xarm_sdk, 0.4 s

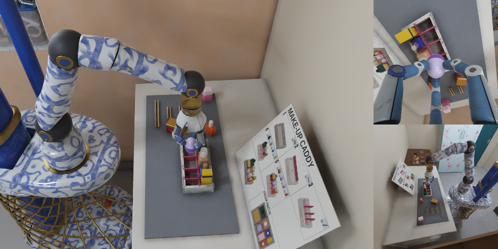R 495 63 167, 2 1 -100, -75 66 -1, 30, tips 0 -23 147, 20 12 146, -19 12 147. Base. Camera 592 -624 1049, -11 65 -76, 98 18 2
arm.set_servo_cartesian([494.9, 62.8, 167.2, -179.2, 1.1, -131.0])
arm.set_gripper_position(180)
arm.move_thumb(0.0, -23.1, 146.6)
arm.move_index(20.0, 11.9, 145.9)
arm.move_middle(-19.5, 11.5, 147.1)
base.move(0.0, 0.0, 0.0)

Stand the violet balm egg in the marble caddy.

arm.set_servo_cartesian([494.4, 63.0, 115.5, -178.7, 1.4, -131.1])
arm.set_gripper_position(87)
arm.move_thumb(0.0, -15.9, 143.8)
arm.move_index(13.3, 6.9, 142.9)
arm.move_middle(-10.6, 5.2, 143.0)
base.move(0.0, 0.2, 0.0)
